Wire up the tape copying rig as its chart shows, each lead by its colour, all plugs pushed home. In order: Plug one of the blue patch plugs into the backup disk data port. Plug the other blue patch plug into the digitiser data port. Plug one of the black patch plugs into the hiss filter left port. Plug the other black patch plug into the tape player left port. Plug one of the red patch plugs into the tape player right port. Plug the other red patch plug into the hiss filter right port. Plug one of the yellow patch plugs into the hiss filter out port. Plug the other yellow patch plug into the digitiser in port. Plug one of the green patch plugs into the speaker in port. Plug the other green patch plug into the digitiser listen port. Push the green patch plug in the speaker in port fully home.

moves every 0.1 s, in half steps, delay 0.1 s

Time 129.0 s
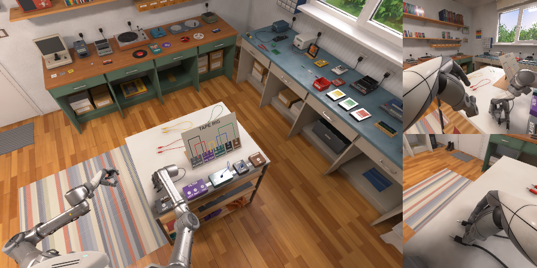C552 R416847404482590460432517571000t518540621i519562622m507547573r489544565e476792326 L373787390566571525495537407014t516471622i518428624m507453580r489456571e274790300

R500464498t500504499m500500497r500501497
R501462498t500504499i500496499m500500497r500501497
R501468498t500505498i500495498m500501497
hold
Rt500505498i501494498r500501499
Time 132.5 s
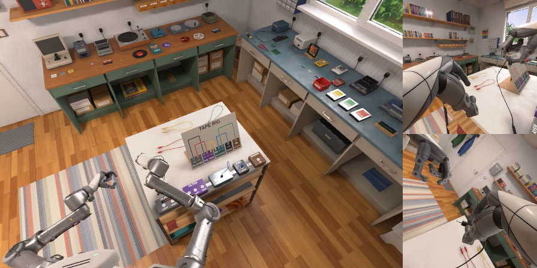C552 R413775404486593533416471547000t518540622i519561623m507549567r489546560e503781334 L372787387564570531504537407014t516471622i518428624m507453580r489456571e281790290

Rt500506498 B517439568
Rt499506498 B519436572
Rt499506498 B520433574
Rt499506498 B520432575
Rt499506498 B519434573
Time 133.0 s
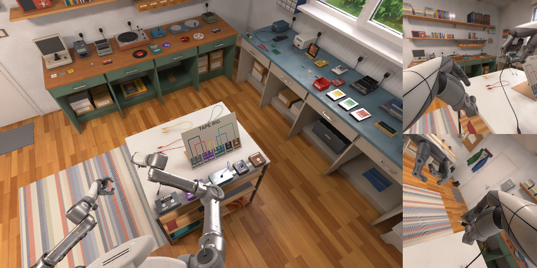C552 R405775405479593528407471524000t518540622i519561623m507549567r489546560e509781359 L370787378554571546527537411014t516471622i518428624m507453580r489456571e304790262

Rt499506498 B518438569
Rt499506498 B516443563
Rt499506498 B514449557
Rt499506498 B511458547
Rt499506498 B508467537
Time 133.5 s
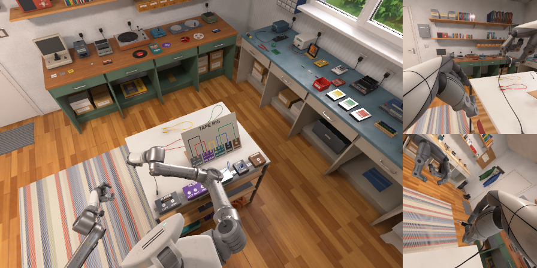C552 R398775405472593523404471502000t518540622i519561623m507549567r489546560e509781384 L370787370542571557547537420014t516471622i518428624m507453580r489456571e334790241

Rt499506498 B505477525
Rt499506498 B503488512
Rt499506498 B500493507
Rt499506498 B497490511
Rt499506498 B493479522
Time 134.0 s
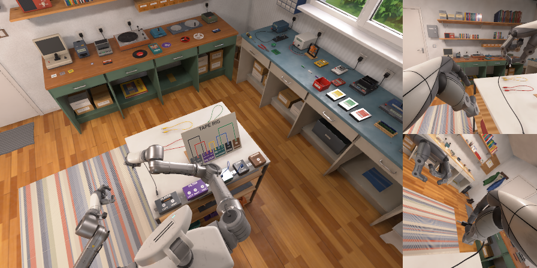C552 R395775403471594521404472495000t518540622i519561623m507549567r489546560e508781393 L369788367537570560553537424014t516471622i518428624m507453580r489456571e347790234

Rt499506498 B491469532
Rt499506498 B489459542
Rt499506498 B487450551
Rt499506498 B485443559
Rt499506498 B484438564
